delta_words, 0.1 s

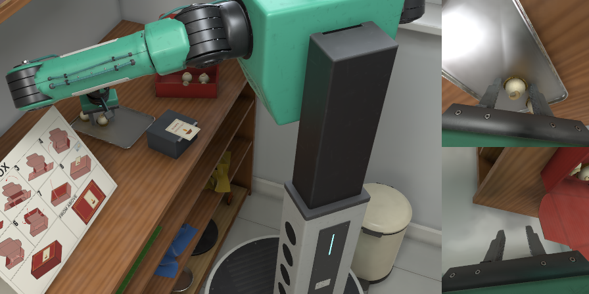R 82 1023 1617, -36 65 67, -89 -4 -44, 38. L -390 1155 1343, -9 96 25, -95 -1 -31, 52. Base. Camera 1999, 0 69 72, 100 1 0

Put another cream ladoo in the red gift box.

R right 0 L right 0 close 3 B500500500
